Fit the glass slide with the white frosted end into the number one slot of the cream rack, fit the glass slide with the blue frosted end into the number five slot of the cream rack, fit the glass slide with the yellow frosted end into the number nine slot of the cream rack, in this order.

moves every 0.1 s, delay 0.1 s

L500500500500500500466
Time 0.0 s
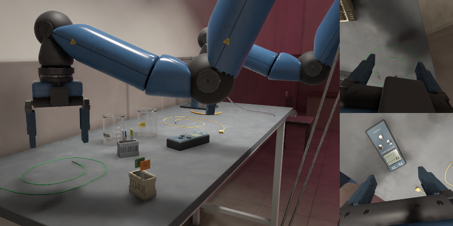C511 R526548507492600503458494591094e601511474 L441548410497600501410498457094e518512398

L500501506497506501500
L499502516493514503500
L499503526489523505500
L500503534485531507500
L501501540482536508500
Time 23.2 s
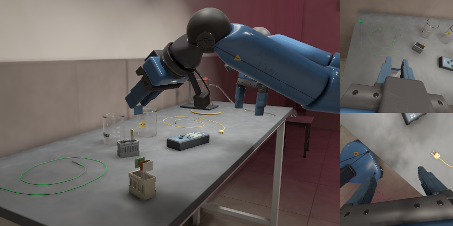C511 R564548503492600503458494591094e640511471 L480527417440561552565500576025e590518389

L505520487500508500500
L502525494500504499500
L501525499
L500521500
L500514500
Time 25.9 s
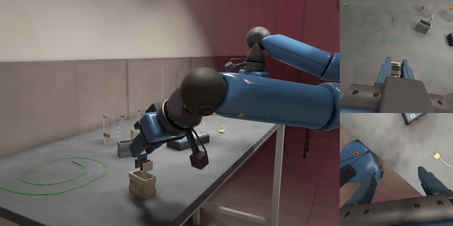C511 R564548503492600503458494591094e640511471 L483551409450561561577500563025e591518389

L501506500
L500505500
hold
L500500500500500500497
hold
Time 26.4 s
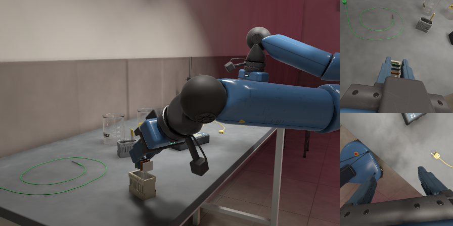C511 R564548503492600503458494591094e640511471 L483554409450561561577500563025e591518389

hold
L500500500500500500497
L500500500500500500497
L500500500500500500497
hold
hold
L500499500500500500515
L500499500500500500510
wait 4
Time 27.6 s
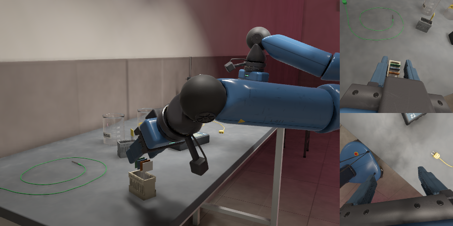C511 R564548503492600503458494591094e640511471 L483554409450561561577500563040e591518389

hold
hold
L501495500
L501485500
L499480505500497500500
L497481512500492500500
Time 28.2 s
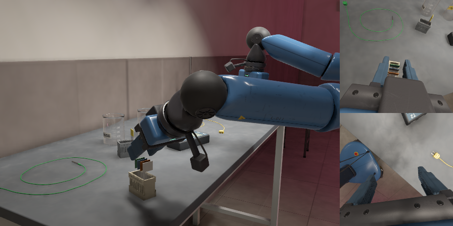C511 R564548503492600503458494591094e640511471 L483551409450561561577500563035e591518389

L495486522500486500500
L492490531500481500500
L492493536500478500500
L491494537500477501500
L492496536500477501500
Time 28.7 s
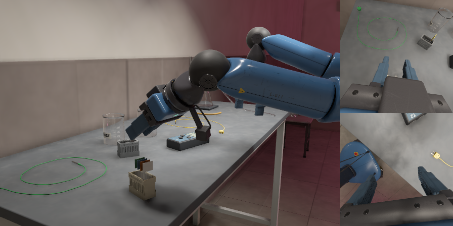C511 R564548503492600503458494591094e639511471 L480544422435562544556500583035e597518388

L491496536500478500500
L491497536501478500500
L491498539501476501500
L491499542500474500500
L490499543500474500500
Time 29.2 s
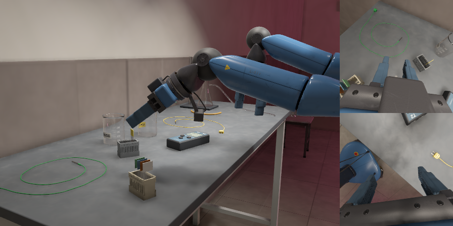C511 R564548503492600503458494590094e639511471 L476543440423562517521500598035e587518391

L490500542500474500500
L492501539500476500500
L493502535501479500500
L495506528501484500500
L496509521500488500500
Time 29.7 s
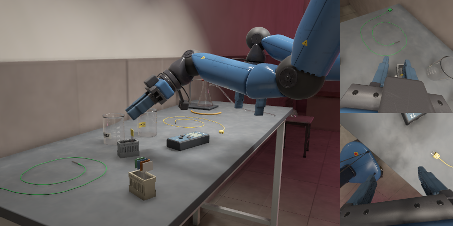C511 R564548503492600503458494591094e640511471 L471543463423561479474500597035e566511417

L498513512500493500500
L499515505501497500500
L500512501
hold
hold
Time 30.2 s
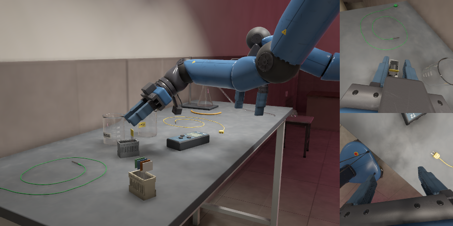C511 R564548503492600503458494590094e640511471 L469550471427561467459500591035e560505427

hold
hold
L500506500499500499497
L500511500499500499497
L500510500
L500507500500500500497
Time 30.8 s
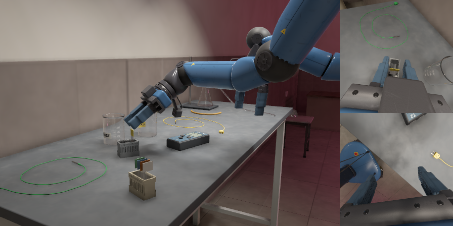C511 R564548503492600503458494591094e640511471 L469552471428561467459501591033e559504428

hold
hold
L501500500500500500497
L501500500500500500497
L500500500500500500497
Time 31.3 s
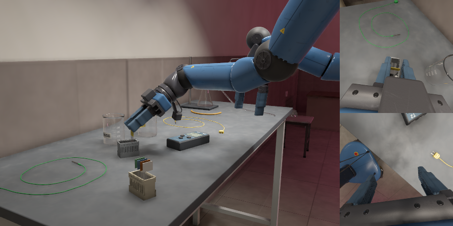C511 R564548503492600503458494591094e640511471 L469554471428561467459501591027e559504428

hold
L500500499500500500497
hold
L500499500500500500497
L500494500500500500497
L500488500500500500497
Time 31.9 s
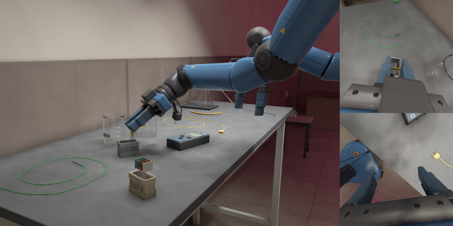C511 R564548503492600503458494591094e640511471 L469554471428561467459501591025e559504428

L500483500500500500497
L500479500500500500497
L500478500500500500497
L500481500500499500497
L500489499500499500497
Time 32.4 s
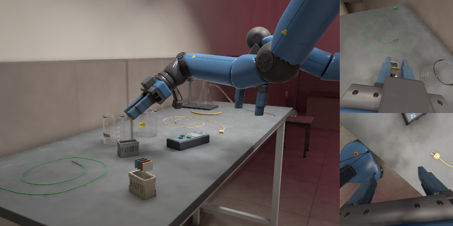C511 R564548503492600503458494591094e640511471 L469544471428561467459501591025e560505427

L500496500500500500497
L500500500500500500497
L500500500500500500497
L500498500500500500497
L500488500500500500497
L500478499500500500497
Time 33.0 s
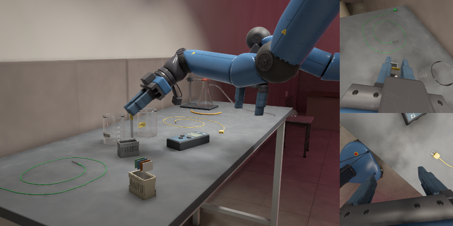C511 R564548503492600503458494591094e640511471 L469542471428561467459501591025e560505427

L501473498500502500500
L501474495500504500500
L502479487500508500497
L503484478500513501500
L504488470500519501500
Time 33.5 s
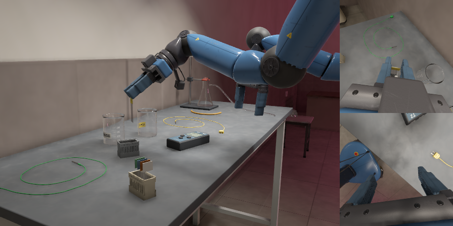C511 R564548503492600503458494591094e640511471 L470529467426562474468500595025e562507423

L505491464499523500500
L506494462499525500500
L507496462500525500500
L507498462500525500500
L507499462500525501500
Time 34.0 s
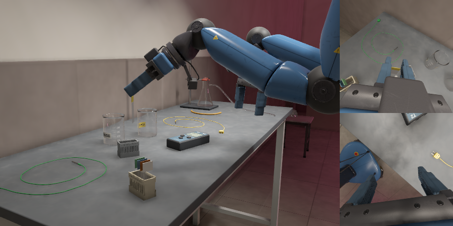C511 R564548503492600503458494590094e639511471 L473525448422562509512501599025e576517399

L508500462500525501500
L508502461500525500500
L507503461500525500500
L507504463500524500500
L507507467499522500500
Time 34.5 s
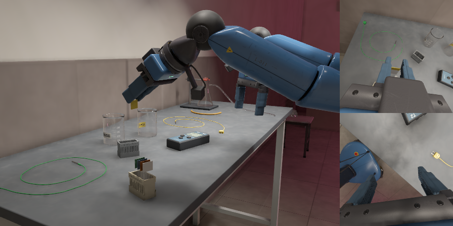C511 R564548503492600503458494591094e640511471 L477526426434561544556500583025e589518389

L506509471499520500500
L505513477500515500500
L504517483500510500500
L502522490500506500500
L501525496
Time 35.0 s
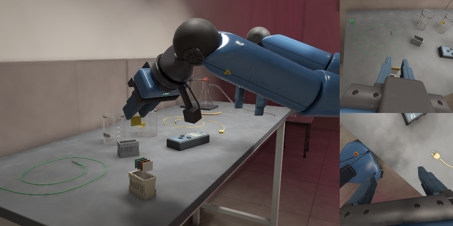C511 R564548503492600503458494591094e640511471 L480532414449561560577501564025e586518389

L500523500
L500518500
L500509500
hold
L501500500
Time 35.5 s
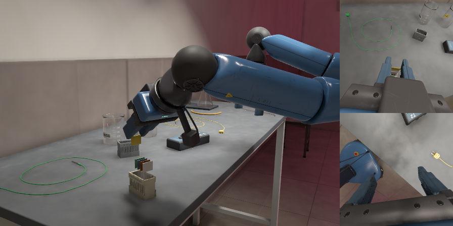C511 R564548503492600503458494591094e640511471 L480542413450561561578501563025e587518389

L501500500500500500497
L500500500500500500497
L501501500500500500497
L501502499500500500497
L501504499500500500497
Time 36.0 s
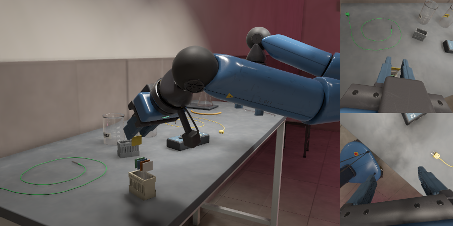C511 R564548503492600503458494591094e640511471 L480543413450561561578501563025e588518389

L501505500500500500497
L501505500
L500505500500500500497
L500506500
L500505500
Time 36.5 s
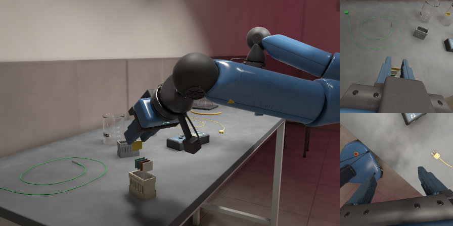C511 R564548503492600503458494591094e640511471 L480545412450561561578501563025e588518389

L500505500
L500506500
L501506500
L501505500
L500505500
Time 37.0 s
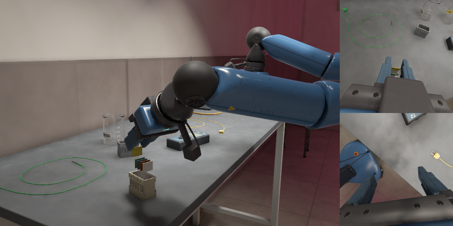C511 R564548503492600503458494590094e640511471 L480549412450561561578501563025e588518389

L500505500
L500505500
L500505500
L500505500
L500506500
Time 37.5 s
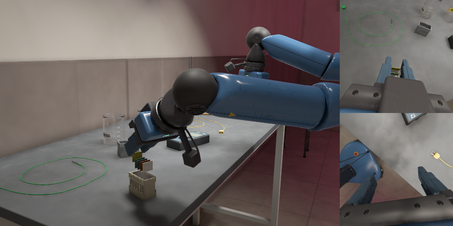C511 R564548503492600503458494591094e640511471 L480552413450561561578501563025e589518389

L500506499
L500505499
hold
hold
hold
L501500500500500500514
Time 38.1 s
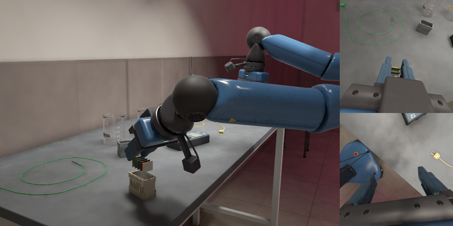C511 R564548503492600503458494591094e640511471 L480554412450561561578501563025e589518389

L501500500500500500510
L500500500
hold
L500494500500500500537
L501484500
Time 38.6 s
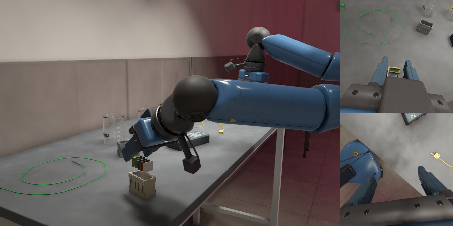C511 R564548503492600503458494591094e640511471 L480554412450561561578501563039e589518389

L503478497
L506479493
L511482487
L517484479
L519487476
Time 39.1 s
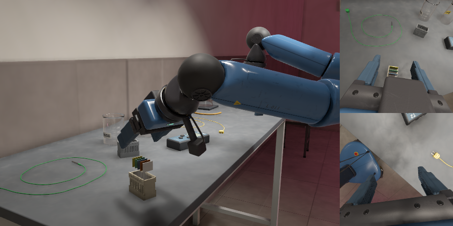C511 R564548503492600503458494591094e640511471 L482546410450561561578501563072e590518389

L519489477
L516490481
L512492486
L507495491
L503498496
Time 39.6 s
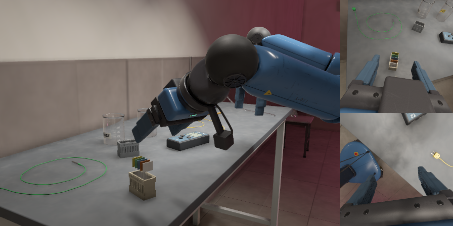C511 R564548503492600503458494591094e640511471 L492539398450561561578501563076e595518391

hold
hold
hold
hold
hold
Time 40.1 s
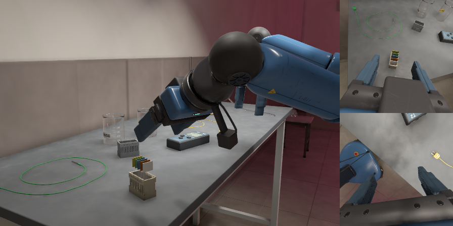C511 R564548503492600503458494591094e640511471 L493538397450561561578501563076e595518391

hold
hold
hold
hold
hold
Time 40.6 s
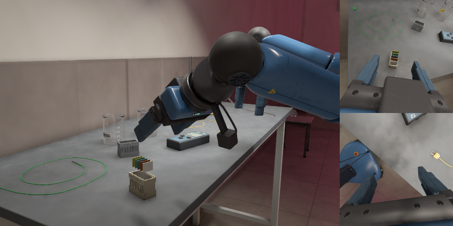C511 R564548503492600503458494591094e640511471 L493538397450561561578501563076e595518391

done
